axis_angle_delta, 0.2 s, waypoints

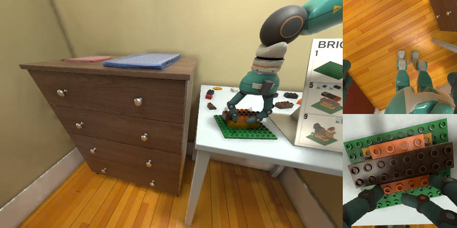R 212 -452 48, -1 -4 -100, -84 -54 3, 38, tips 0 -29 144, 12 44 147, -12 8 141. L 348 132 389, 0 0 -100, 0 -100 0, 126, tips 0 75 145, 12 -74 147, -12 -74 147. Base. Head -46 32. Camera 169 -64 256, 59 -61 -53, -72 -70 0

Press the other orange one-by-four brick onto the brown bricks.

right position: 0.1 -0.1 -1.0; rotation: 0.99 0.09 -0.11 0.6; gripper: 2.2; thumb: 0.0 2.5 -0.9; index: 0.0 -4.2 -1.0; middle: 0.0 -0.1 0.0
left position: 0.0 -0.1 0.0
base: 0.0 0.0 0.0
head: 0.1 0.0
